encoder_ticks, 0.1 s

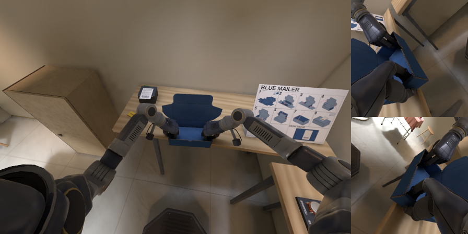R joints 37 64 -91 71 91 -58 -71, 530 -109 37, 18 -9 -98, -7 99 -10, 5, tips 15 36 124, 24 56 126, 6 56 125, -10 43 56, -22 41 51. L joints 31 35 -51 80 51 -81 -67, 511 110 36, 16 12 -98, -11 99 10, 5, tips 15 -38 124, 24 -58 125, 6 -58 125, -10 -42 56, -22 -42 51. Torso joints 626. Base. Camera 110 12 665, 65 11 -75, 16 -99 0
2474,2776,1010,2855,3084,1383,1235,5,15,36,124,24,56,126,6,56,125,-10,43,56,-22,41,51,2404,2443,1473,2959,2628,1132,1283,5,15,-38,124,24,-58,125,6,-58,125,-10,-42,56,-22,-42,51,626,0,0,2048

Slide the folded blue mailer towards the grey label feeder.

2430,2780,1030,2808,3090,1384,1233,0,16,50,119,22,47,123,6,51,122,-10,44,55,-22,41,51,2392,2477,1488,2904,2657,1136,1247,0,16,-50,120,23,-52,123,5,-51,122,-11,-42,56,-22,-42,51,626,0,0,2048
